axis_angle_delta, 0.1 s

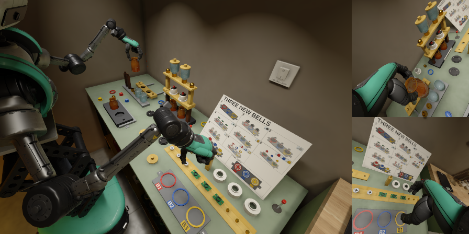R 432 -545 1004, 0 1 -100, 93 -37 -1, 63, tips 15 8 124, 24 86 126, 6 87 125, -10 40 66, -22 39 59. L 578 226 1086, 1 1 -100, -90 43 -1, 34, tips 15 -21 124, 23 -70 126, 6 -71 125, -10 -43 56, -22 -42 51. Base. Camera 172 -760 1443, 48 62 -62, 81 -59 4

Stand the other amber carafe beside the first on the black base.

right position: -0.9 -5.3 -1.8; rotation: -0.06 0.02 -1.00 8.0; gripper: 5.8; thumb: 0.0 0.1 0.0; index: 0.0 -0.1 0.0; middle: 0.0 -0.1 0.0; ring: 0.0 0.0 0.0; little: 0.0 0.0 0.0
left position: -4.5 -2.4 -2.1; rotation: -0.28 0.51 -0.81 1.2; gripper: 2.0; thumb: 0.1 -1.2 -0.2; index: -0.1 0.6 -0.1; middle: 0.0 0.5 -0.1; ring: 0.0 0.0 0.0; little: 0.1 0.0 0.0
base: 0.0 0.0 0.0
